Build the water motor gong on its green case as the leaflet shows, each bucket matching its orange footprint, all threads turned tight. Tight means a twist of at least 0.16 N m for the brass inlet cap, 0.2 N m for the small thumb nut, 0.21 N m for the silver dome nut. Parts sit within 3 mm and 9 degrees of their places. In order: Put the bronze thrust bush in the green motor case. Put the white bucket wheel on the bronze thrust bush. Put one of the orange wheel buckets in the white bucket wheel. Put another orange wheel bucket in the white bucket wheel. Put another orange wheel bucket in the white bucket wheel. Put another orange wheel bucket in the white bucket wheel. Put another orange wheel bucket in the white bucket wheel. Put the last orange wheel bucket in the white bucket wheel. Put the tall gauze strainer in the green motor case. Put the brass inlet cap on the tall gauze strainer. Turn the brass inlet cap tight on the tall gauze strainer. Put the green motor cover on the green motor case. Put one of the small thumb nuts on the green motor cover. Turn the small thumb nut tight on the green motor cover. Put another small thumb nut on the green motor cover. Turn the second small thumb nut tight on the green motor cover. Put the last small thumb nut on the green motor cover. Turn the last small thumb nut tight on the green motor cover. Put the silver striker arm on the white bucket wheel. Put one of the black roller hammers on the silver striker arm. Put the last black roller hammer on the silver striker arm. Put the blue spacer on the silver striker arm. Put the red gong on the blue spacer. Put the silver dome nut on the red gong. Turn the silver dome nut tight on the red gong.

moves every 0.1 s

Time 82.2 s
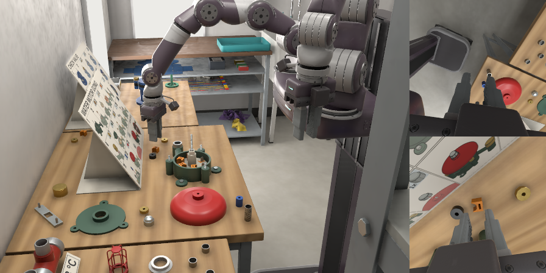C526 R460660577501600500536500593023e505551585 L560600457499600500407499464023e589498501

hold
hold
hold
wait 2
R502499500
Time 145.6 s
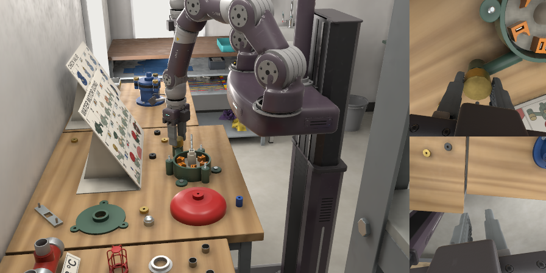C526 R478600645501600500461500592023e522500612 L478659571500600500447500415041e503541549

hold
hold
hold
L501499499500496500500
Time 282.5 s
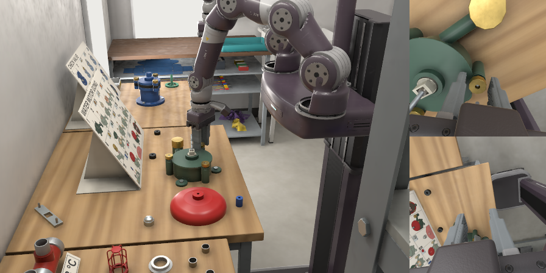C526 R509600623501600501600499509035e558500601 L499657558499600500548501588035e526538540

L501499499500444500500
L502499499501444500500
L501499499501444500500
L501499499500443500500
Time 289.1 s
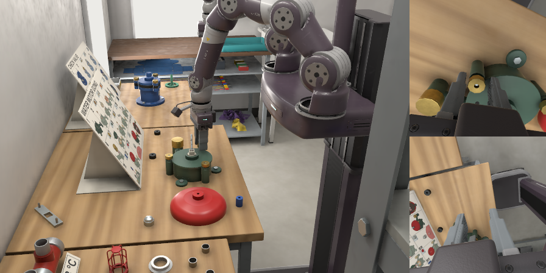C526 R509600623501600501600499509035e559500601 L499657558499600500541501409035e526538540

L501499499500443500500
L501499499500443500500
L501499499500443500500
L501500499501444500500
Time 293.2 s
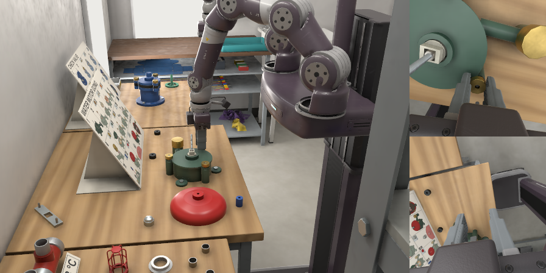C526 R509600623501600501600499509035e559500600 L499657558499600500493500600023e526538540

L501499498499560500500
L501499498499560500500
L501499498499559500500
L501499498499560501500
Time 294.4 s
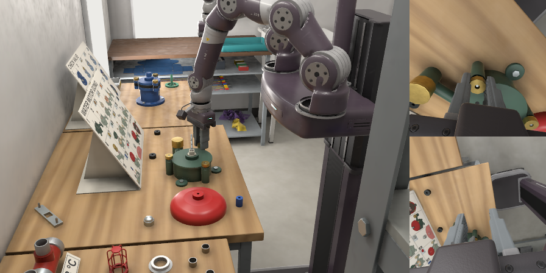C526 R509600623501600501600499509035e559500600 L499657558499600500551500414023e526538540

L500499498500560501500
L500499498500560501500
L500499498500556501500
L500499498500535501500
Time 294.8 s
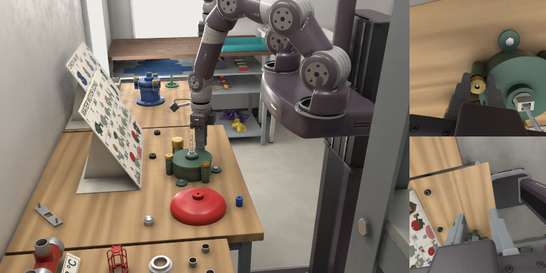C526 R509600623501600501600499509035e559500600 L499657558499600500467500406023e526538540

L500499498500513501500
hold
hold
L500499499500499501512
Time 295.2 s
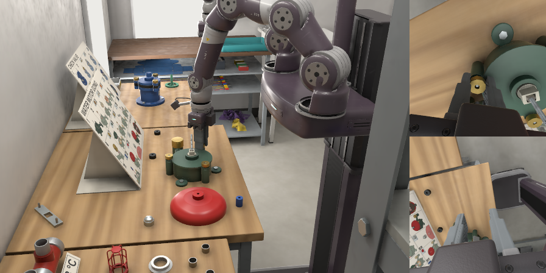C526 R509600623501600501600499509035e559500600 L499657558499600500456500410023e526538540

hold
hold
hold
L501500499500496500500
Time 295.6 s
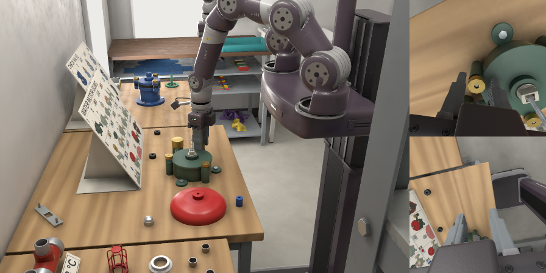C526 R509600623501600501600499509035e559500600 L499657558499600500457499410035e526538540

L501500499500476500500
L501499499500455500500
L501499499500446500500
L501499499500444500500
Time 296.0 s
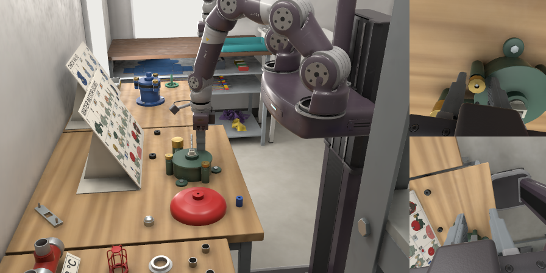C526 R509600623501600501600499509035e559500600 L499658558499600500510500401035e526539540

L501499499500444501500
L501499499500443501500
L501499499501443500500
L501499499501443500500
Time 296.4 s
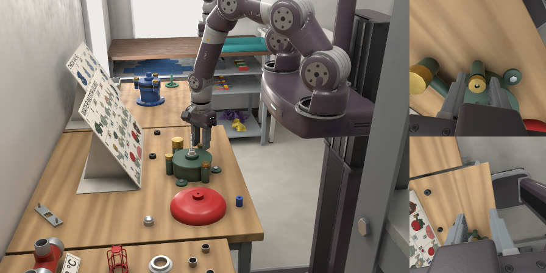C526 R509600623501600501600499509035e559500600 L499657558499600500581501442035e526539540

L501499499500444500500
L501499499500443500500
L501500499500443500500
L501500499501443500500
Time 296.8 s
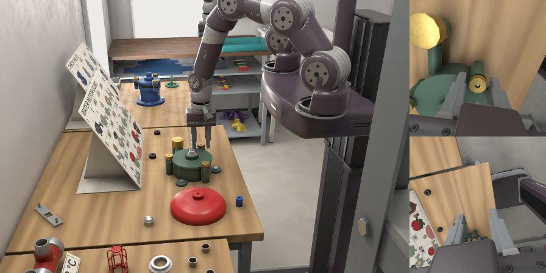C526 R509600623501600501600499509035e559500600 L499658558499600500598501522035e526539540

L501499499501443500500
L501499499500444500500
L501499499500443500500
L501499500500443500500
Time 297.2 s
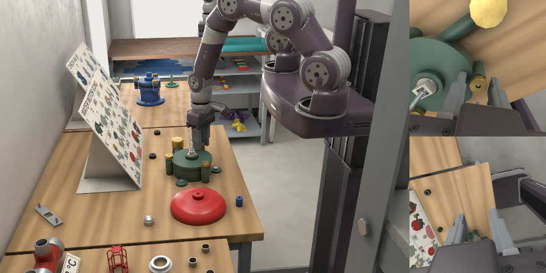C526 R509600623501600501600499509035e559500600 L499658558499600500548501588035e526539540

L500499500500443501500
L500499499500443501500
L501499499501443500500
L501499499501444500500
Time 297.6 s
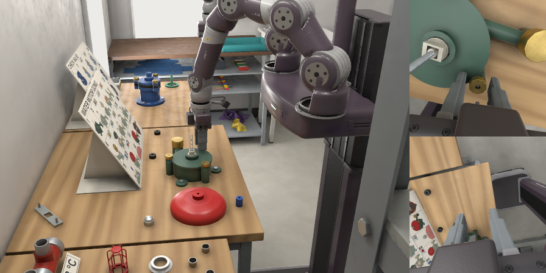C526 R509600623501600501600499509035e559500600 L499658558499600500466500594035e526539540

L501499499501443500500
L501499499500443501500
L501500499500443501500
L501500499501444500500
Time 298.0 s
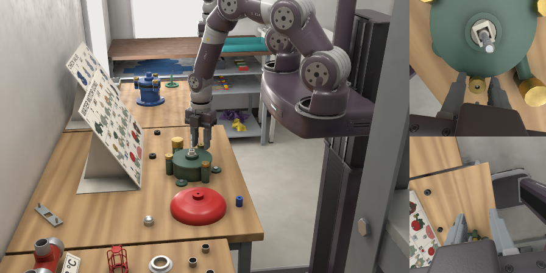C526 R509600623501600501600499509035e559500600 L499658558499600499407499537035e526539540

L501499499501444500500
L501499499500447500500
L501499499500467500500
L501499499500488500500
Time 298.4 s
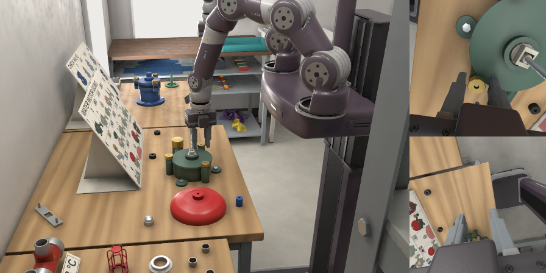C526 R509600623501600501600499509035e559500600 L499658558499600500405499468035e526539540

hold
hold
L502500499500501500465
hold
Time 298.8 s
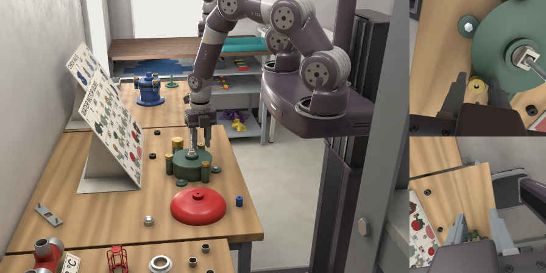C526 R509600623501600501600499509035e559500600 L499658558499600500406499467027e526539540

L501499499
hold
L500499499500501501500
L500499499500508501500
L500499499500519500500
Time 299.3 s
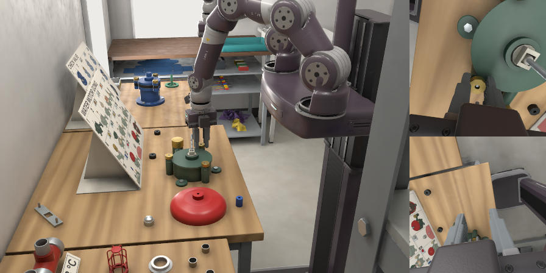C526 R509600623501600501600499509035e559500600 L499658558499600500404499472023e526539540

L500499499500537500500
L500499499500552500500
Re500501500 L501499499500558500500e497498502
L501499499500559500500
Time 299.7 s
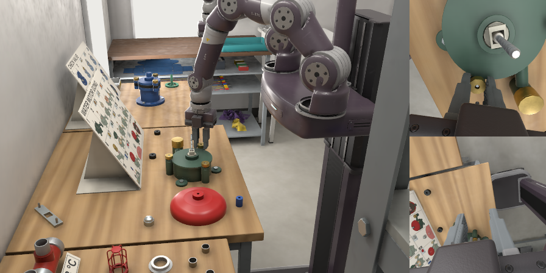C526 R509600623501600501600499509035e559500600 L499658558499600500408499538023e526539540

L501499499500560500500
L501499499500560500500
L501499499500560500500
L501499499500559500500
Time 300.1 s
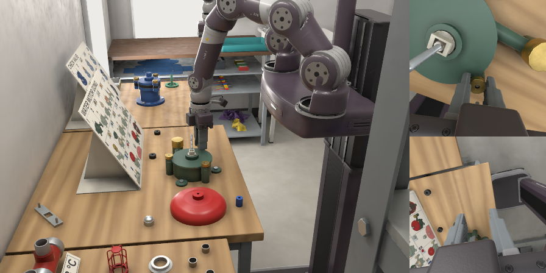C526 R509600623501600501600499509035e559500600 L499658558499600500471500596023e525538540

L501499498499560500500
L501499498499559500500
L501499498499561500500
L501499498499560500500
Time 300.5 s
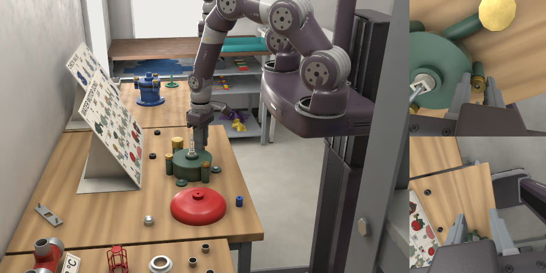C526 R509600623501600501600499509035e559500600 L499658558499600500557500582023e525538540

L501499498499559500500
L501499498499561501500
L501499498499561501500
L501499498499560501500
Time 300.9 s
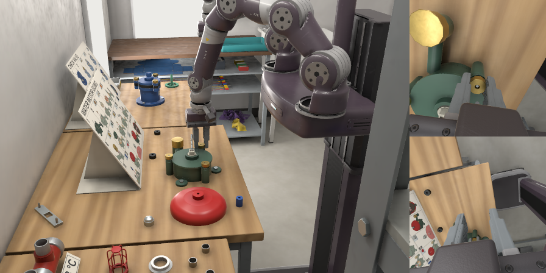C526 R509600623501600501600499509035e559500600 L499658559499600500600501508023e525538540

L501500498499560501500
L500500498499560501500
L500500498499560501500
L500500498500559501500
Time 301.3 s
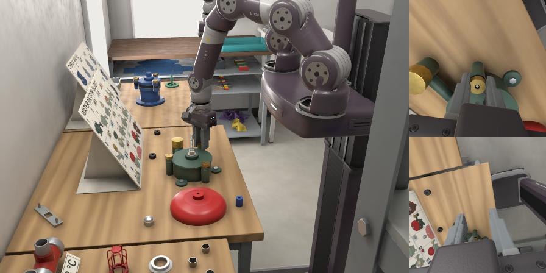C526 R509600623501600501600499509035e559500600 L499658559499600500569500427023e525539540

L500500498500560501500
L500500498500561501500
L500500498500560501500
L500500498500556501500
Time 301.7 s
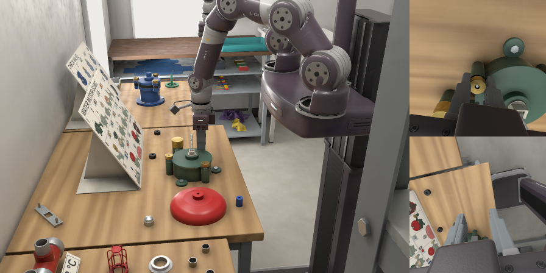C526 R509600623501600501600499509035e559500600 L499658558499600500486500401023e525539540

L500500498500535501500
hold
hold
L500500499500500500500
hold
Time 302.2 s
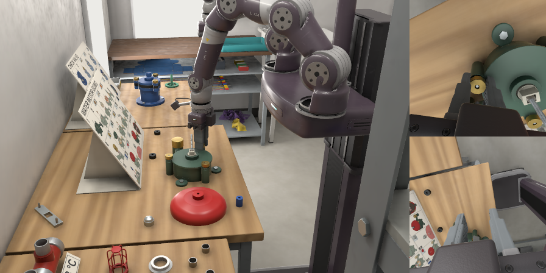C526 R509600623501600501600499509035e559500600 L499658558499600500456500410023e525539540

hold
L500500499500499501512
hold
L500499498500500500500
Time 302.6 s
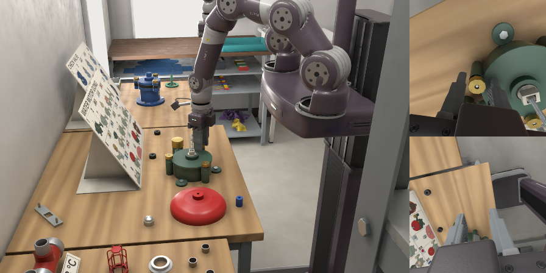C526 R509600623501600501600499509035e559500600 L499658558499600500457499410035e525539540

hold
L501499499500496500500
L501499500500476500500
L501499500500455500500
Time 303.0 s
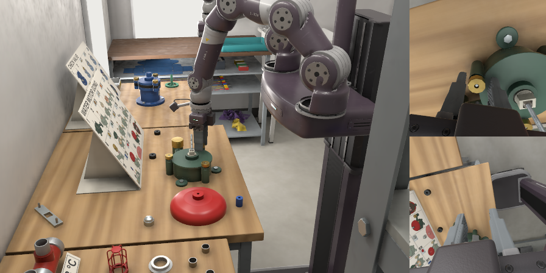C526 R509600623501600501600499509035e559500600 L499658558499600500479500402035e525539540

L501499499500445500500
L501500499500442500500
L501500499500442500500
L502499499500442501500
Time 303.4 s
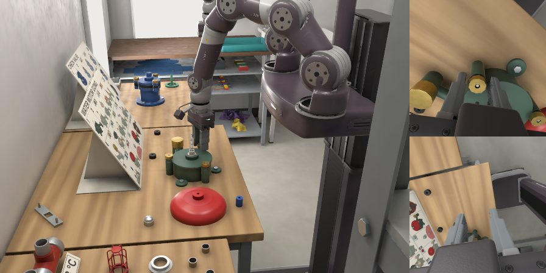C526 R509600623501600501600499509035e559500600 L499658558499600500560500420035e525539540

L501499499500443501500
L501499499501443500500
L501499499501443500500
L501499499500443500500
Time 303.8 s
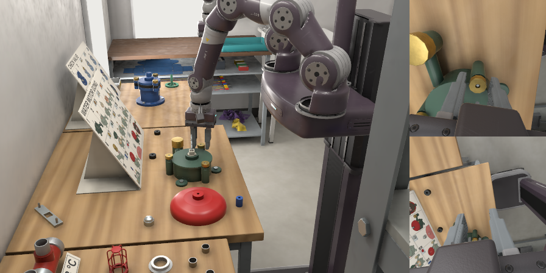C526 R509600623501600501600499509035e559500600 L499658558499600500600501492035e526539540

L501499499500442500500
L501500499500442500500
L501500499501442500500
L501499499501443500500
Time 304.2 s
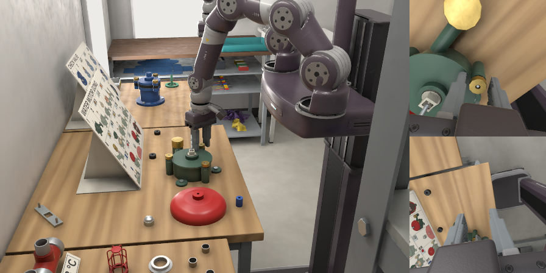C526 R509600623501600501600499509035e559500600 L499658558499600500571501571035e526539540

L501499499500443500500
L501499499500442500500
L501499499500443500500
L501499499501443501500
